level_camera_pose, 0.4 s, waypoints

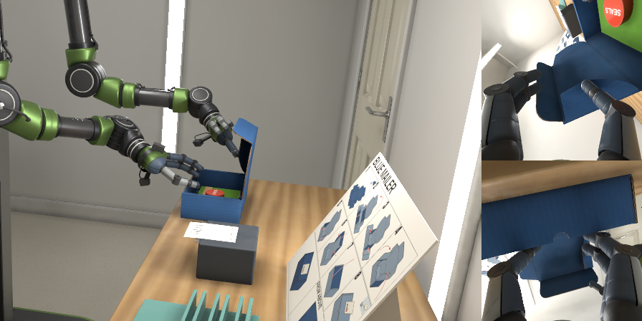R -80 428 1325, 94 34 7, -2 -14 99, 64, tips 0 -41 146, 12 40 147, -12 39 147. L 2 341 1387, 26 2 -97, 57 80 17, 62, tips 0 40 146, 12 -39 147, -12 -39 147. Base. Camera 503, 3 27 96, 100 -9 0
R480607581594534507498486599064t500500500i500500500m500500500 L500585597526502403557580517062t500500500i500500500m500500500 B500500500

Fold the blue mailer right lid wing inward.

R480608581594534507497487599063t500500499i500499500 L496585614517498401554584507064t500501500
